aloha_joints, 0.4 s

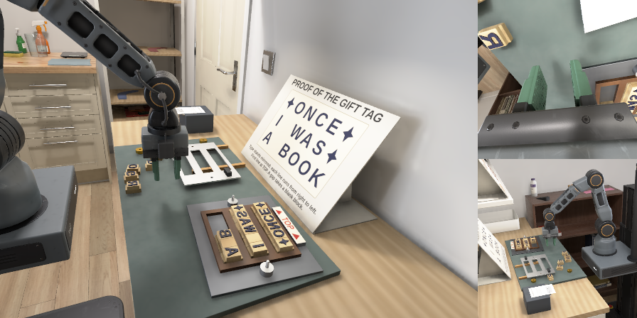R joints 11 6 126 -1 48 -93, 400 -66 85, 1 -1 -100, 99 -13 1, 34. Torso joints 458. Base. Camera 303 -653 421, 38 81 -45, 92 -39 8
[0.188, 0.104, 2.195, -0.009, 0.833, -1.621, 0.36, 0.458, 0.000, 0.000, 0.000]

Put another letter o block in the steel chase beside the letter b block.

[-0.137, -0.037, 2.353, -0.003, 0.824, -1.270, 0.36, 0.458, 0.000, 0.000, 0.000]
